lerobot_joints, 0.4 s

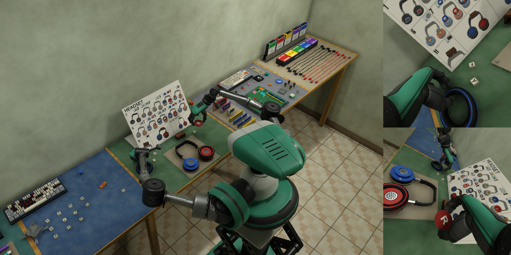R joints 98 44 -82 70 111 -68 -42, 620 -187 127, -1 -1 -100, 43 90 -1, 51, tips 15 13 125, 24 79 125, 6 79 125, -10 41 62, -21 40 56. L joints 106 39 -114 73 86 -38 25, 680 204 21, 0 0 -100, -96 26 0, 24, tips 16 -27 124, 24 -65 125, 7 -67 125, -10 -40 66, -22 -39 60. Torso joints 222. Base. Camera -373 787 1426, 53 -49 -70, -68 -73 0
{"right_j1.pos": 97.7, "right_j2.pos": 43.9, "right_j3.pos": -82.3, "right_j4.pos": 70.0, "right_j5.pos": 110.7, "right_j6.pos": -68.4, "right_j7.pos": -41.8, "right_grip.pos": 53, "right_thumb_x.pos": 14.5, "right_thumb_y.pos": 13.1, "right_thumb_z.pos": 124.6, "right_index_x.pos": 24.1, "right_index_y.pos": 78.6, "right_index_z.pos": 125.2, "right_middle_x.pos": 6.0, "right_middle_y.pos": 79.1, "right_middle_z.pos": 125.5, "right_ring_x.pos": -9.7, "right_ring_y.pos": 40.7, "right_ring_z.pos": 62.3, "right_little_x.pos": -21.4, "right_little_y.pos": 39.5, "right_little_z.pos": 56.4, "left_j1.pos": 105.7, "left_j2.pos": 39.0, "left_j3.pos": -114.1, "left_j4.pos": 72.9, "left_j5.pos": 86.1, "left_j6.pos": -37.8, "left_j7.pos": 24.9, "left_grip.pos": 25, "left_thumb_x.pos": 15.5, "left_thumb_y.pos": -27.0, "left_thumb_z.pos": 124.2, "left_index_x.pos": 23.9, "left_index_y.pos": -65.3, "left_index_z.pos": 125.5, "left_middle_x.pos": 6.5, "left_middle_y.pos": -67.2, "left_middle_z.pos": 125.0, "left_ring_x.pos": -9.6, "left_ring_y.pos": -40.1, "left_ring_z.pos": 66.0, "left_little_x.pos": -21.5, "left_little_y.pos": -39.0, "left_little_z.pos": 60.0, "t1.pos": 221.8, "forward.pos": 0.0, "left.pos": 0.0, "turn_left.pos": 0.0}

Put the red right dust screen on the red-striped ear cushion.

{"right_j1.pos": 97.7, "right_j2.pos": 43.9, "right_j3.pos": -82.3, "right_j4.pos": 69.9, "right_j5.pos": 110.7, "right_j6.pos": -68.4, "right_j7.pos": -41.7, "right_grip.pos": 37, "right_thumb_x.pos": 14.5, "right_thumb_y.pos": 16.3, "right_thumb_z.pos": 124.5, "right_index_x.pos": 23.9, "right_index_y.pos": 76.7, "right_index_z.pos": 125.1, "right_middle_x.pos": 6.0, "right_middle_y.pos": 77.4, "right_middle_z.pos": 124.9, "right_ring_x.pos": -9.8, "right_ring_y.pos": 40.8, "right_ring_z.pos": 62.2, "right_little_x.pos": -21.2, "right_little_y.pos": 39.5, "right_little_z.pos": 56.3, "left_j1.pos": 105.5, "left_j2.pos": 38.9, "left_j3.pos": -114.1, "left_j4.pos": 72.7, "left_j5.pos": 86.1, "left_j6.pos": -37.6, "left_j7.pos": 24.9, "left_grip.pos": 13, "left_thumb_x.pos": 14.6, "left_thumb_y.pos": -32.2, "left_thumb_z.pos": 124.2, "left_index_x.pos": 23.9, "left_index_y.pos": -58.6, "left_index_z.pos": 125.2, "left_middle_x.pos": 6.5, "left_middle_y.pos": -60.2, "left_middle_z.pos": 125.0, "left_ring_x.pos": -9.6, "left_ring_y.pos": -40.1, "left_ring_z.pos": 66.0, "left_little_x.pos": -21.4, "left_little_y.pos": -39.0, "left_little_z.pos": 60.1, "t1.pos": 221.8, "forward.pos": -0.1, "left.pos": -0.1, "turn_left.pos": 0.0}
